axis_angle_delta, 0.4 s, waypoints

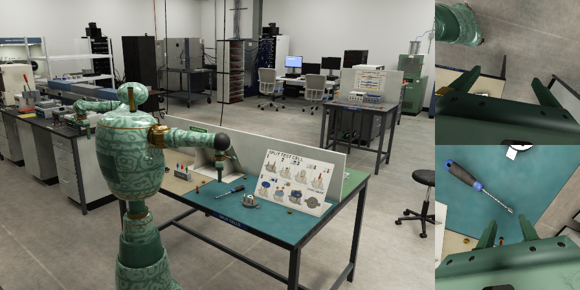R 356 -351 1031, 0 -1 -100, -78 -62 0, 47. L 30 598 1187, 0 0 -100, 0 100 0, 110. Base. Camera -1017 -1528 1839, 72 62 -31, 65 -76 -1

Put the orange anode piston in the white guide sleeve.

right position: -3.8 13.0 -0.3; rotation: 0.05 0.05 1.00 5.7
left position: 0.0 0.0 0.0
base: 0.0 0.0 0.0
